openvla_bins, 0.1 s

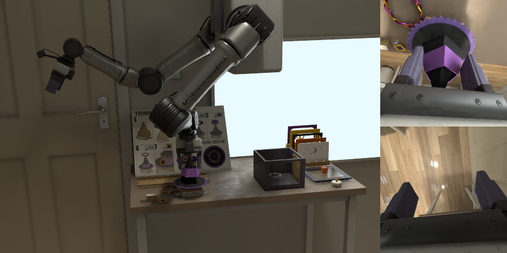R -532 -152 1673, -47 87 14, -12 -22 97, 94. L -2 150 1647, 5 100 6, 99 -5 10, 61. Base. Camera 628, -3 -97 -23

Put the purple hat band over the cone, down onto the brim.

128 128 128 128 128 128 255 128 131 129 128 128 128 161 128 128 128
